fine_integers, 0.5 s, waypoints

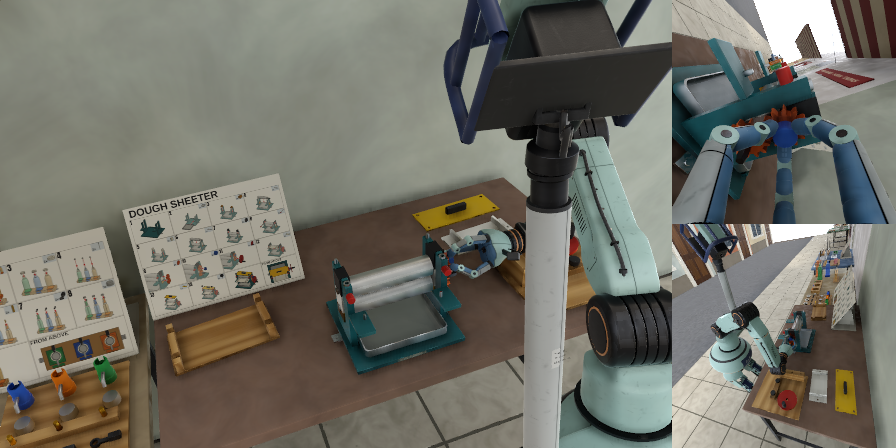R 406 94 150, 1 100 -1, 77 -1 64, 19, tips 0 -16 145, 16 9 144, -16 10 145. Base. Camera -491 597 978, 80 -21 -57, -31 -95 -10
40630,9411,15047,-8127,-17033,-17056,1935,0,-1567,14472,1615,869,14402,-1620,995,14503,0,0,0

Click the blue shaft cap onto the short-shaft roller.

40554,8821,15046,-8020,-16996,-17008,2137,0,1180,12708,-1985,-1000,11514,2070,-918,11526,-76,46,0
